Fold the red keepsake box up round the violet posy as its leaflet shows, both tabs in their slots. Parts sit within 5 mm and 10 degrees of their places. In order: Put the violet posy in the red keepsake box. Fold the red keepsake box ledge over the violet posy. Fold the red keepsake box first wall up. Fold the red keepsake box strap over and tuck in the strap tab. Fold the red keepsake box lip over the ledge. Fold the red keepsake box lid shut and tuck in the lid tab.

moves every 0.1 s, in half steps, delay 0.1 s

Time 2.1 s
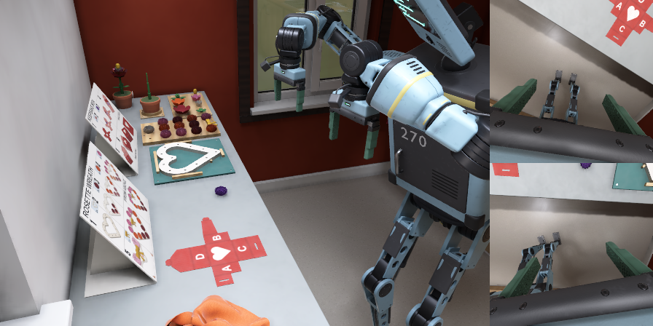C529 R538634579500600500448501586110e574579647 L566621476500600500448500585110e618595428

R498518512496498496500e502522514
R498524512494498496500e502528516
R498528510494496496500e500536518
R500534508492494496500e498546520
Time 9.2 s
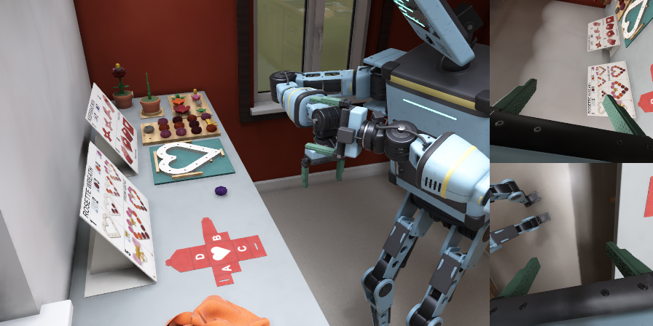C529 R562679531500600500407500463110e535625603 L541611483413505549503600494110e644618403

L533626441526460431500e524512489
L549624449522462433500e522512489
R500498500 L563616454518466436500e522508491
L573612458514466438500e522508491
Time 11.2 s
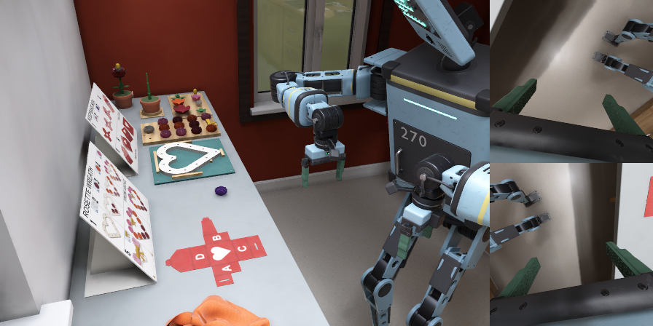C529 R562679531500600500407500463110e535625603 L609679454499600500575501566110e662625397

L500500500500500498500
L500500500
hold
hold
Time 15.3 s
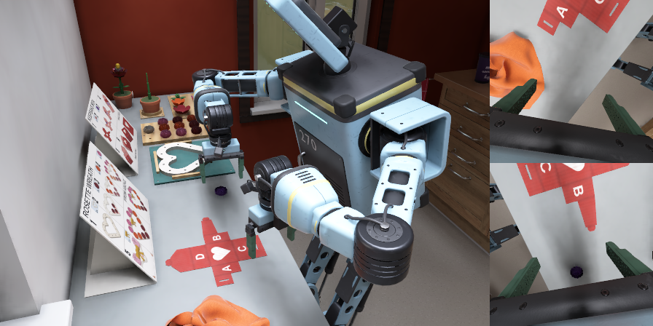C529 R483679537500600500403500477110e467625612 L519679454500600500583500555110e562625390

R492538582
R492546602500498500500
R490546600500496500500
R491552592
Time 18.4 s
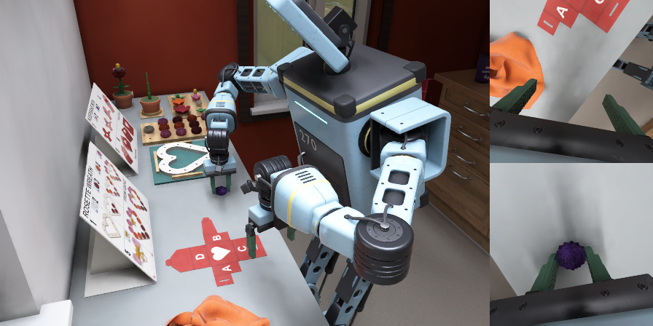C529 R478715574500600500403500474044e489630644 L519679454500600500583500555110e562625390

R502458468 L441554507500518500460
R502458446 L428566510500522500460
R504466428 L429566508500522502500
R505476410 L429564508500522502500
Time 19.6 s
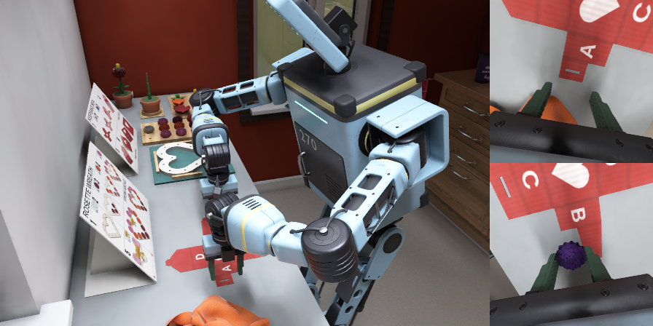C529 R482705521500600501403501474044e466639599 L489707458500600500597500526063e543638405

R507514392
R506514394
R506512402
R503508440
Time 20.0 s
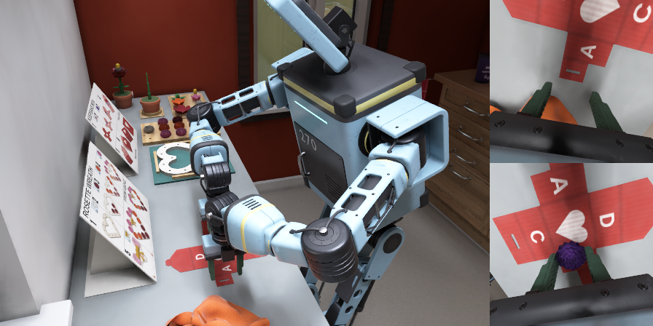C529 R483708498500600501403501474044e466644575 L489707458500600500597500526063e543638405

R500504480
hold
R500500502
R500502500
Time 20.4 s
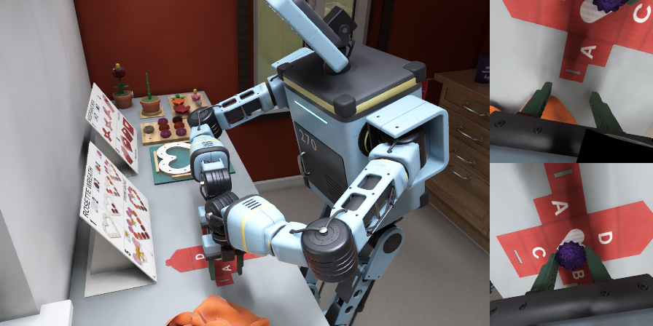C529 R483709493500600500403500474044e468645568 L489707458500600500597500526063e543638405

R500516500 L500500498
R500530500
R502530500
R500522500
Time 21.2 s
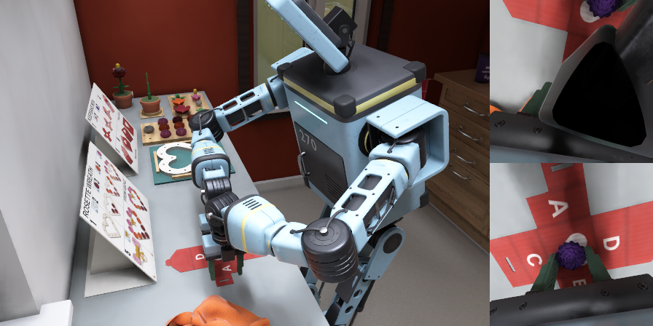C529 R483715492500600500403500474044e469647567 L489707458500600500597500526063e543638405

hold
hold
R500504500500500500518
hold
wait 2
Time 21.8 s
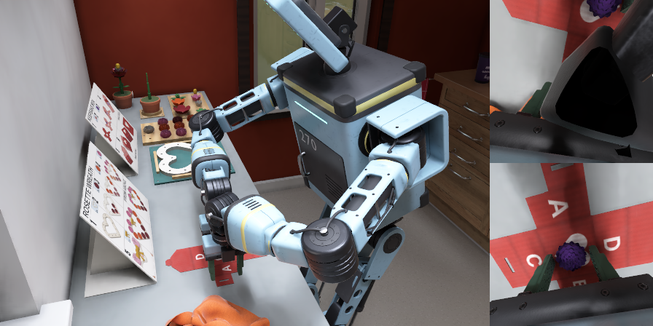C529 R483716492500600500403500474062e469647567 L489707458500600500597500526063e543638405

R500496504488500497500
R497490512467500490500
R494488517453500486500
R494492515447500486500
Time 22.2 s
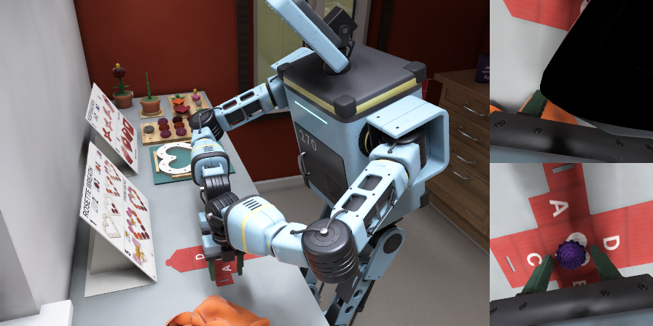C529 R483715493503599489404500474062e468648575 L489707458500600500597500526063e543638405

R494498513447500486500 L498516500
R495498511447500486500 L498542500
R497500510459500489500 L498552500
R497506506478500495500 L498538500
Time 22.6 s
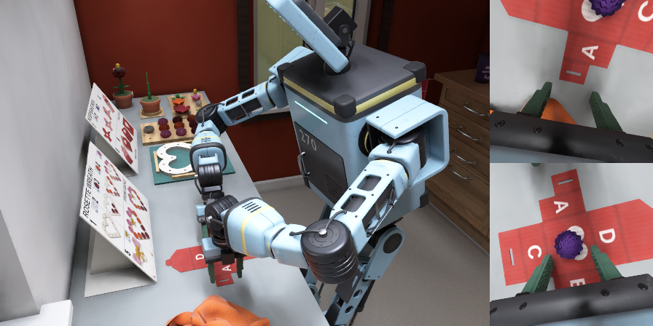C529 R482713496513587453404500474062e472653599 L488711458500600500597500526063e543640406

R498512500 L498524500
R500514500 L500518500
R502512500 L500512500
L500508500
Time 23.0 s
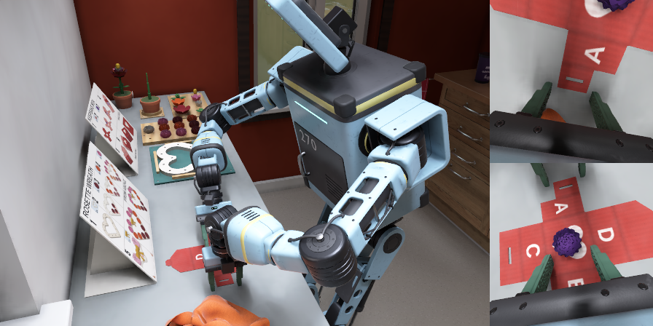C529 R482715497515582444404500473062e474655604 L488717458500600500597500526063e543643407

hold
hold
L500506498500500500480
L500504498e500494496
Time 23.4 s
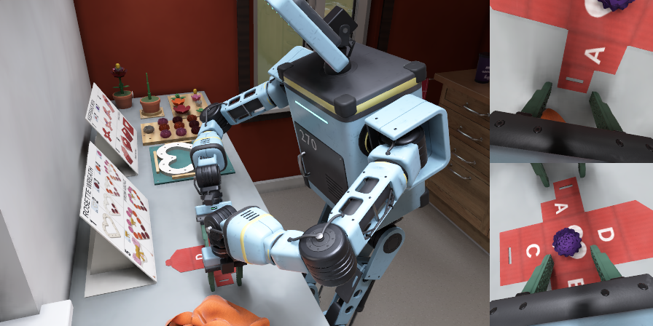C529 R482715497515581444404500474062e474655604 L488717458501600500597499526063e543643407

Re496496496
L500502498
hold
L500500498498500500500
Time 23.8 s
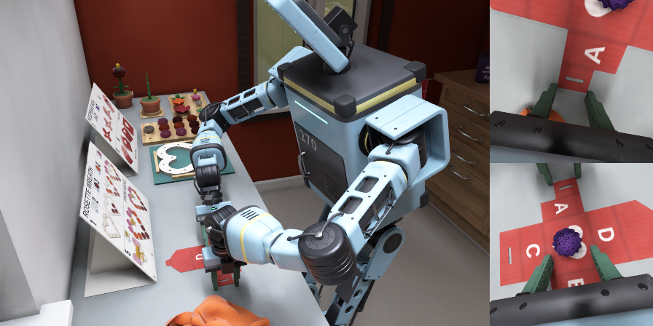C529 R482715497515581444404500474062e473655603 L488717458501600500597499526047e542642407

L500490498484500496500
L500478500471500493500
L498470502465502490500
L498472504465502490500
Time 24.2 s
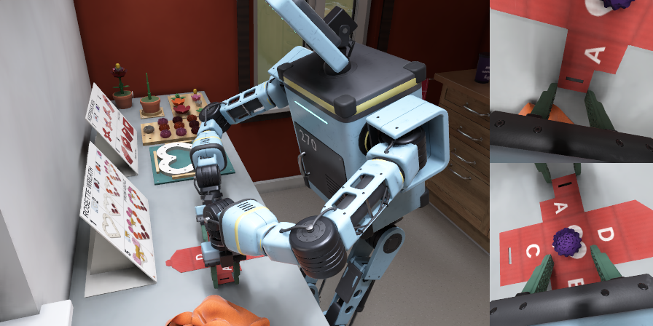C529 R482715497515581444404500474062e473655603 L488714458504599486597500526047e538641410

L497474506465500492500
L497474508463500492500
L497474512463500490500
L497478512467500490500e455478561
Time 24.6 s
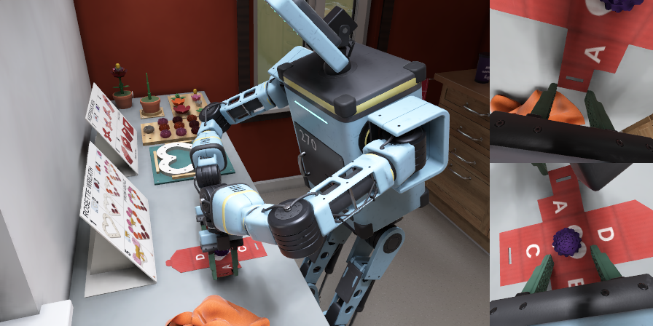C529 R482715497515581444404500474062e473655603 L488709459511591459597500525047e528637421

L497486508480500496500e471478539
hold
L500500500500500500500
L500504498504500500516
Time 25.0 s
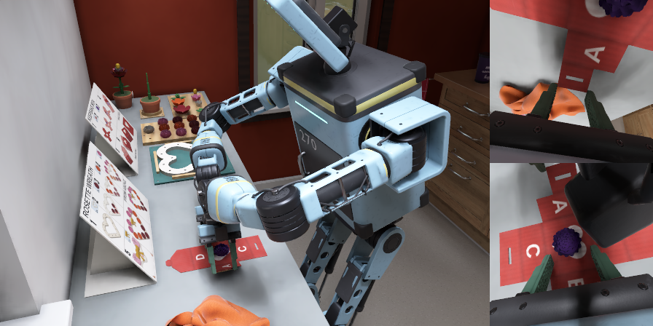C529 R482715497515581444404500474062e473655603 L488706461513585448597500525047e522634429

L500514496522500505500
L501524494541500511500
L501526492551500514500
L501524494553500514500
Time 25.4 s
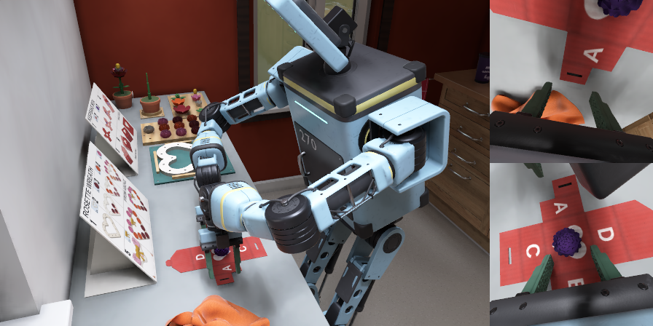C529 R482715497515581444404500474062e473655603 L488709460509594466597500525063e527635422

L500524498555500515500
L500522498555500515500
L500520498553500514500
L498518498549500514500e565520457
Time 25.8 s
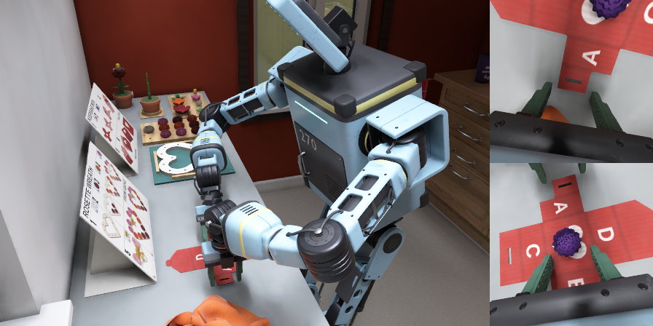C529 R482715497515581444404500474062e473654603 L488714459499600505597499526063e542640407

L498510498531500510500
hold
hold
hold
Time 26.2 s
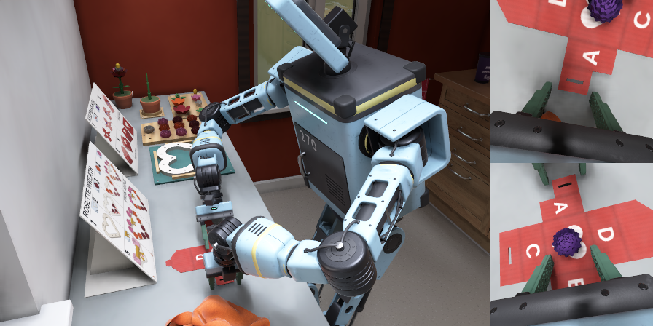C529 R482715497515581444404500474062e473655603 L488716459494597524597500525063e551643401

L502504498
L502506498
L502504498
hold
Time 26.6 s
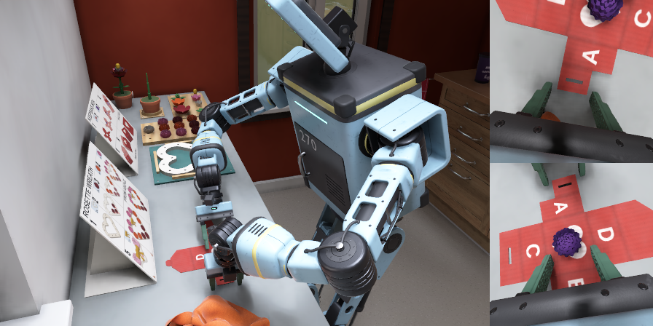C529 R482715497515581444404500474062e473655603 L488717459494597524597500526063e551643401

L500500500500500500492
hold
hold
L500500500500500500492
hold
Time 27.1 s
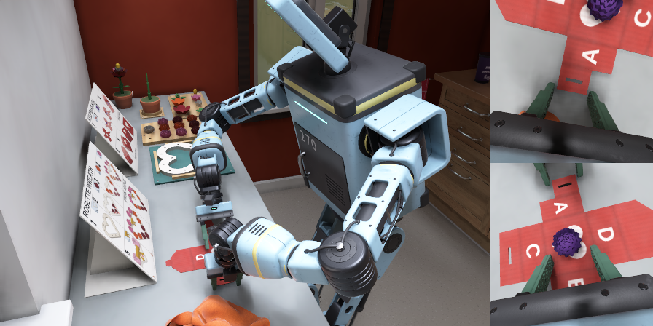C529 R482715497515581444404500474062e473655603 L488717459494597524597500525055e551643401

L500502500500500500492
hold
L500500500500500500492
L500500500498500498500
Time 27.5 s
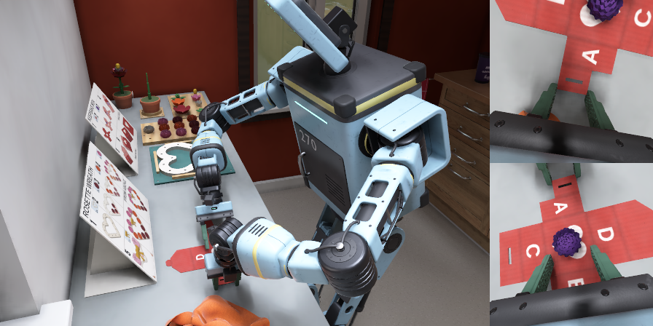C529 R482715497515581444404500474062e473655603 L488717459494597524597500526047e551643401

L500496500485500494500
L500494500471500491500
L498492502465502490500
L498492504465502490500
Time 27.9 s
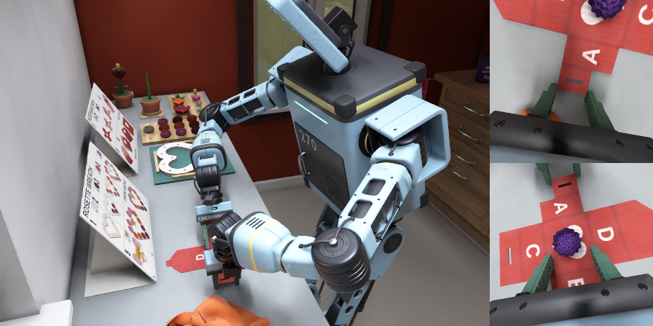C529 R482715497515581444404500474062e473655603 L489716458497599512597500526047e547642403

L500490504465500490500
L500490504465500490500
L499490506465500490500
L497490506465502490500
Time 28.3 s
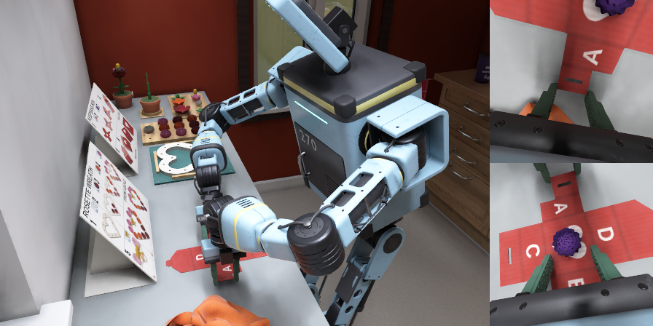C529 R482715497515581444404500474062e473655603 L488714459503599489597500526047e536639412

L497492508467502490500
L497492508467500490500
L497492508465500490500e458490562
L497492510467502492500e460484562
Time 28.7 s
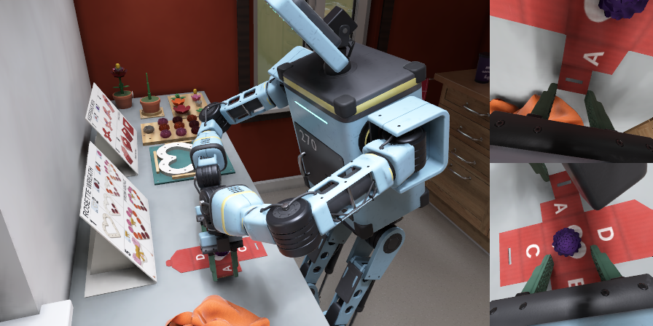C529 R482715497515581444403500474062e473655603 L488711460511591460597499526047e526638424

L499496508480502496500e475488539
L500500504
hold
hold
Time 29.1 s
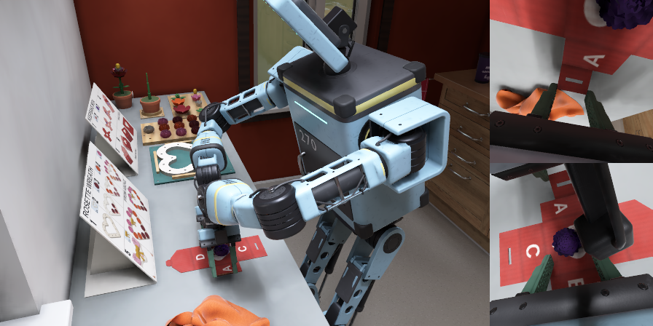C529 R482715497515581444403500474062e473655603 L488710461515582445597500526047e520635433

hold
L497496512506500501508
L493492521514500504500
L493492527525502507500
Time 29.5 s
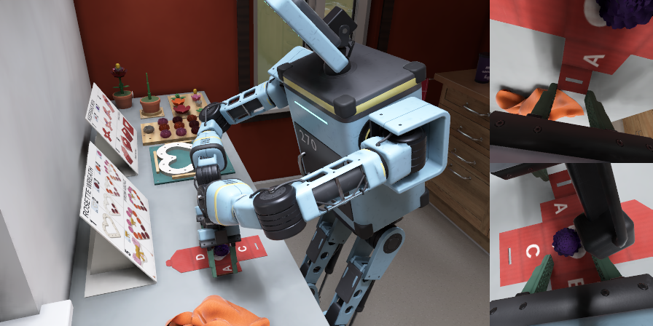C529 R482715497515581444404500474062e473655603 L488710462515583447597500526048e521635432

L493496527533502510500
L493502525535500508500
L493506525535500508500
L493510525533500510500
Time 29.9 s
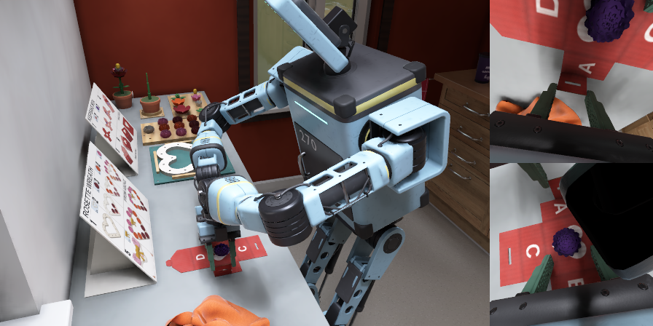C529 R482715497515581444404500474062e473655603 L486708467509593465597500525048e524635426

L493512525531500510500
L493518523527500507500
L495522522524500505500
L496526516522500505500
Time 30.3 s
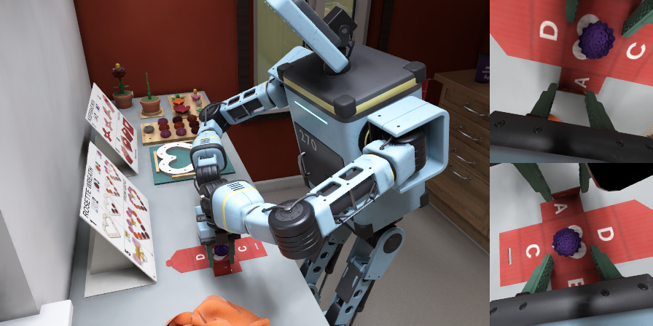C529 R482715497516581444404500473062e473655603 L485711473503599487597500525048e529638420

L497526510520500504500
L500518504512500503500
hold
L500504496500498500508
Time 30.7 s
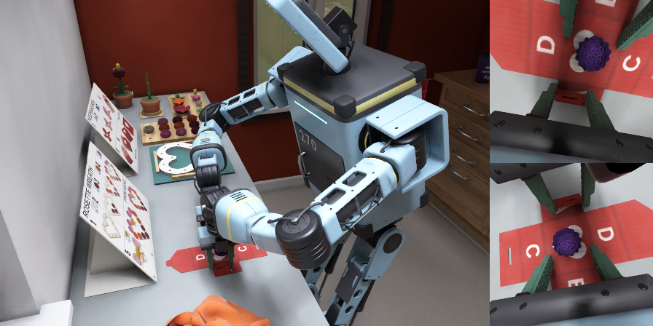C529 R482715497516581444404500473062e473655603 L484715476500600500597500525048e532642418

hold
hold
L500502496
L500492500502500500500
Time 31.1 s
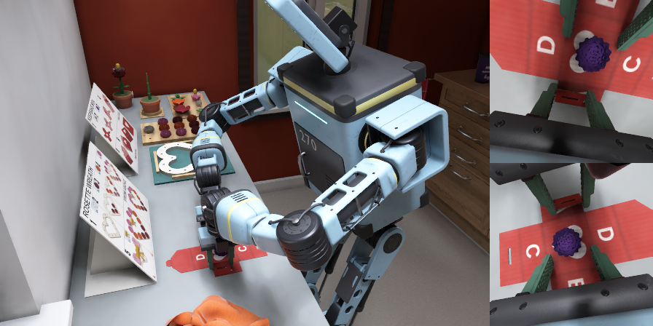C529 R482715497516581444404500473062e473655603 L484715476500600501597500525048e532643418

L499480506508500503500e505488489
L496474514516500504500
R500510502 L495476522520502504500
L493482527521502507500
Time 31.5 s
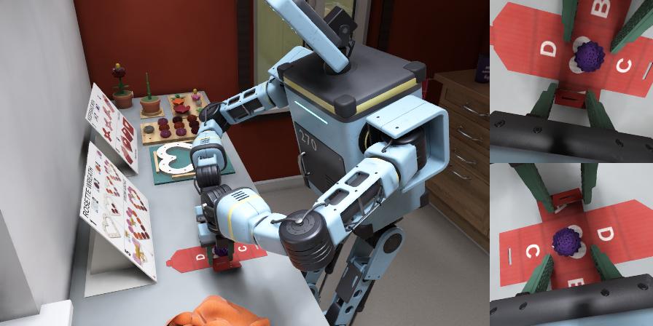C529 R482715497516581444404500473062e473654603 L484711477498600507597500526048e533641416

L492486531523500507500
L492492531521500507500
L492498531522500505500
L492504533520500504500
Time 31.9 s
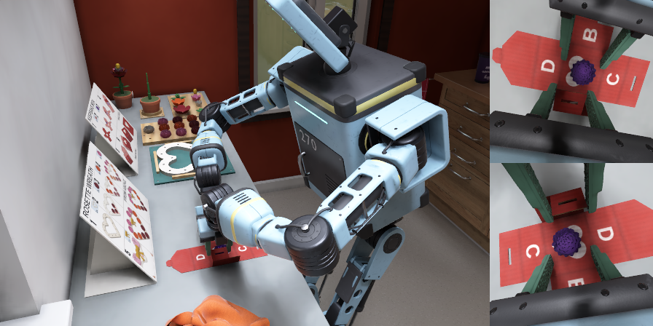C529 R482715497516581444404500473062e473655603 L482708484494597524597500526048e536643414

L492506531516500504500
L496506520510502503500
hold
hold
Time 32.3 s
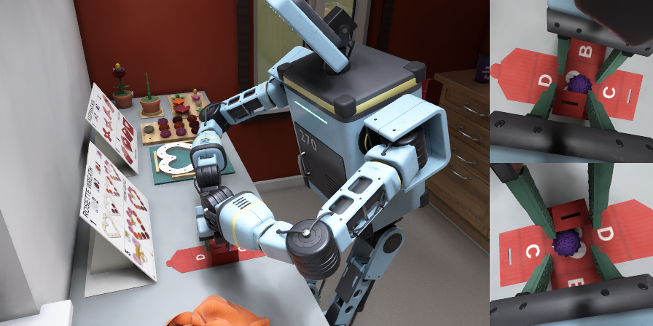C529 R482715497516581444404500473062e473655603 L480708489491594533597500526048e537646415

hold
L502502500500500500517
hold
L500502500
hold
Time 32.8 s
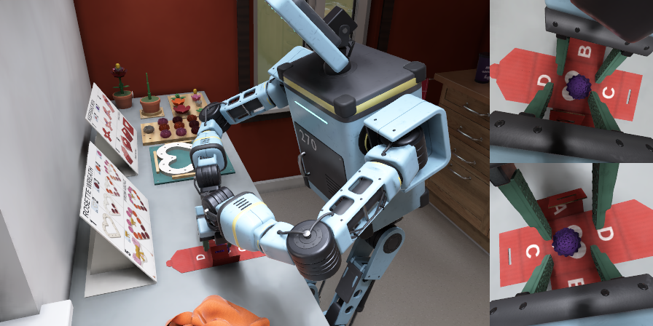C529 R482715497516581444404500473062e473655603 L481708489491594534597500526065e537647414

hold
hold
L502486496500492500500
L509460491500474502500
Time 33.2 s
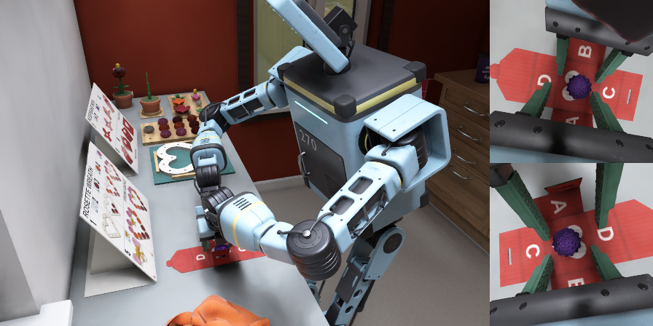C529 R482715497516581444404500473062e473655603 L481709489491594534597500525065e537647414

L518452486501458506500
L524466487501448506500
L525482489503444506500e527502475
L523488489503444506500e526508481
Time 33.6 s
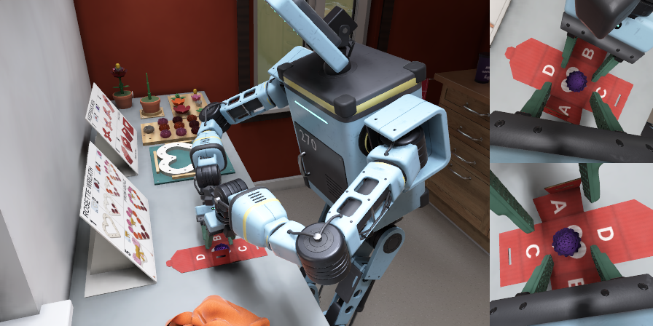C529 R482715497516581444404500473062e473655603 L484700486479593530586503551065e542645409

L524492487503444506500e525516489
L523498489503444506500
L523506489503442506500
L523510489501442506500
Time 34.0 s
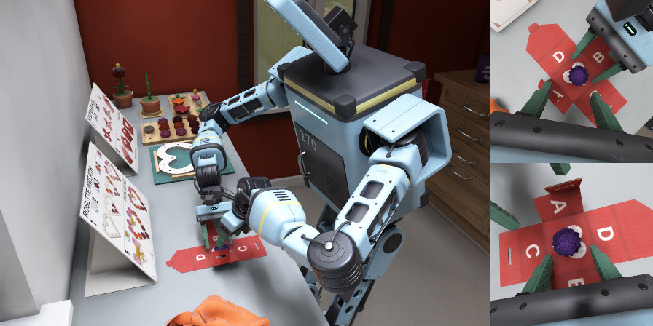C529 R482715497516581444404500473062e473654603 L489698484464591520558505582065e547648406

L523512489501442506500
L523512489503442506500
L522516486503442506500
L518522486503444506500e503538525
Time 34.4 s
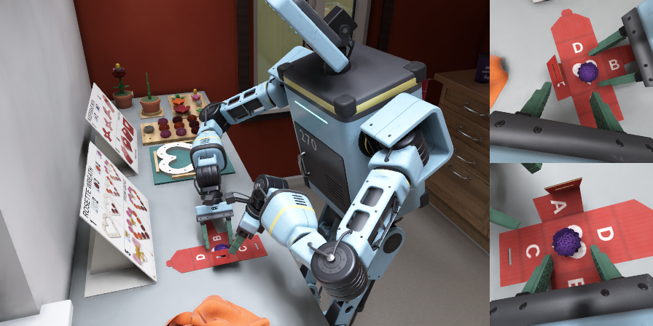C529 R482715497516581444404500473062e473655603 L495700481454589503517505598065e550656409

L504538484501450506479e503536527
L486560482502458504500e509538527
L481554490502472502463e505528523
L488522503500488502500
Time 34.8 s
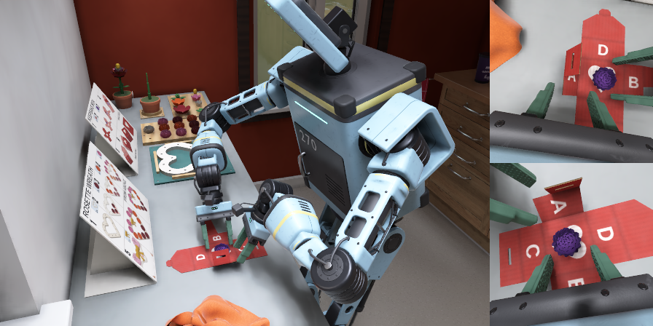C529 R482715497516581444404500473062e473655603 L495709478452587487480504598048e552665414

L492498515500498502475
L494496519
L494508515
L497522508
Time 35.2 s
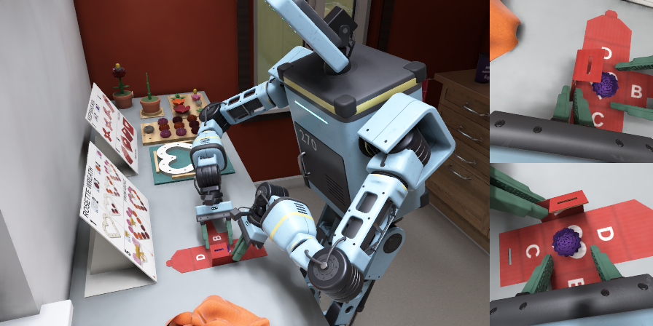C529 R482715497516581444404500473062e473655603 L493711480452586484474503597007e550667418

L498528502
L498524500
L500516500
hold
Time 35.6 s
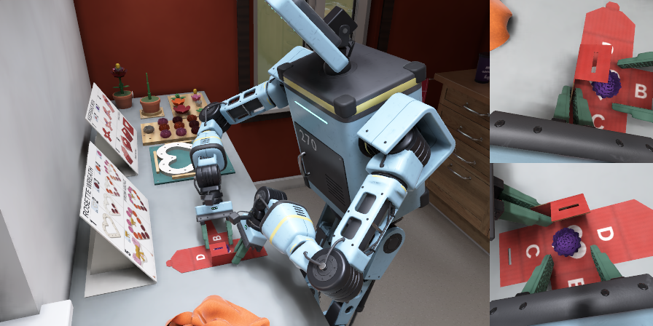C529 R482715497516581444404500473062e473655603 L493715481452586484474503597007e551669419

hold
L500510500500500498493
hold
hold
hold
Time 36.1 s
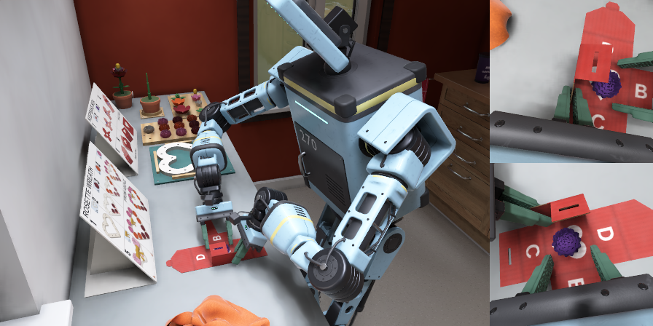C529 R482715497516581444404500473062e473655603 L493716481451586484474503597007e551669419

hold
hold
R500504504
R497492510504500500500
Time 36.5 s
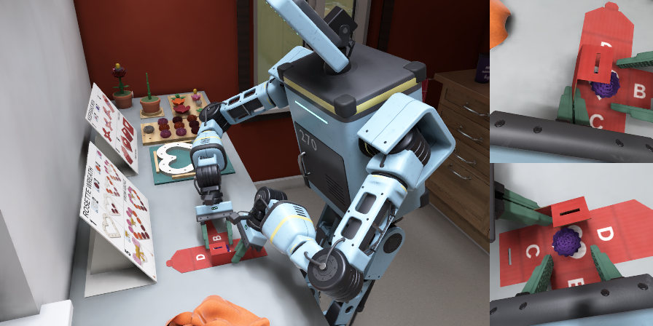C529 R482715497516581444404500474062e473655603 L493715481451586485474502597001e551669420

R493476521510500503500
R488458533517500506500
R482462546523500507482
R478476554529500507500
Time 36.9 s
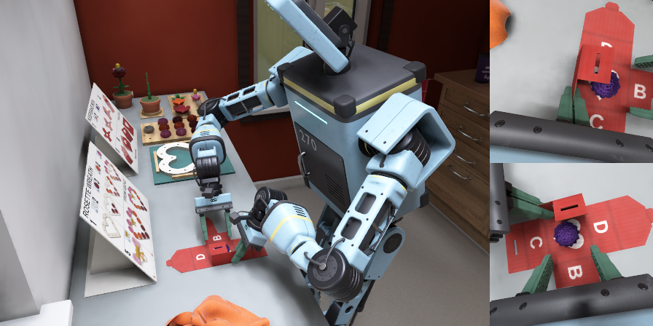C529 R480709502513586451404500474062e472651605 L493716481451586485474503597001e551669420

R475488557533500508500
R471494557533500508500
R471500559533500508500
R472506563535500508500
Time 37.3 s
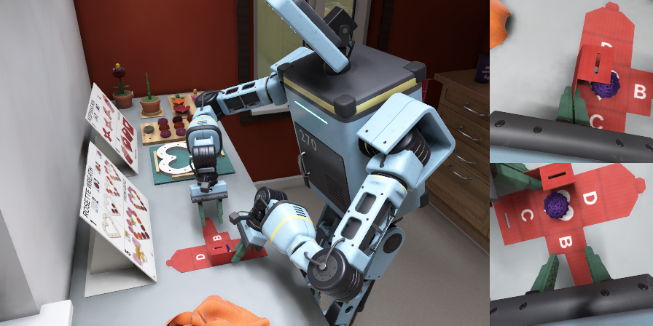C529 R475706515507596472403500474044e469644607 L493716481451586485474503597001e551669420

R474512567535500508500e492476499
R473516571533500510500
R479512558525500507500
R491506529514500504500
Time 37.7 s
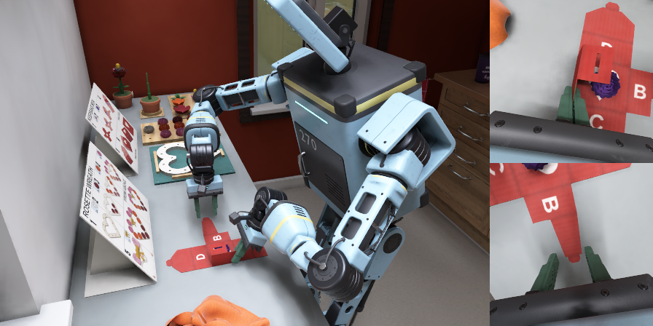C529 R469709530501600496403500474044e468639607 L493716481451586485474503597001e551669420

hold
hold
R498500498
R498510496
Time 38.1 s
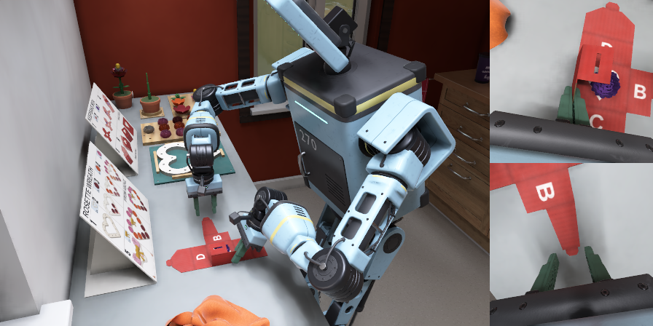C529 R469709532500600500403500474044e468639607 L493716481451586485474503597001e551669420

R501526494500498500500
R503534494
R502530496
R500522498
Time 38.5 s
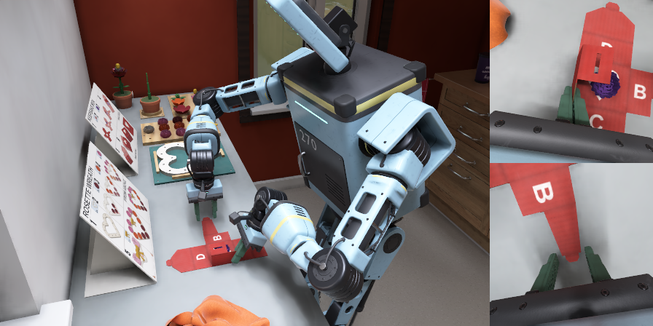C529 R469714531500600500404500473044e468641606 L493716481451586485474503597001e551669420

R500518500
R500512500
R500506500
hold
hold
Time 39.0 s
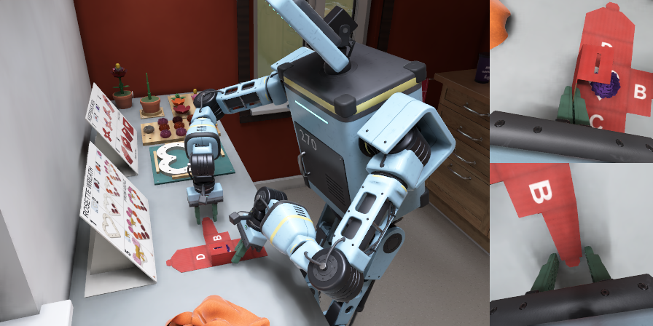C529 R469717531500600500404500473044e469643606 L493716481451586485474503597001e551669420

R500504500500500500485
hold
R498504500500502500500
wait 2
R498502500504502502500
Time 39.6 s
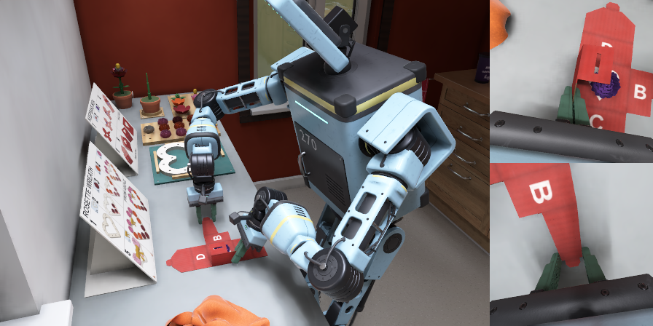C529 R469717531500600500404500473035e469643606 L493716481451586485474503597001e551669420

R500492498516502504500
R500480498529500507500 L502510496
R501472494535500510500
R501472492533500510500
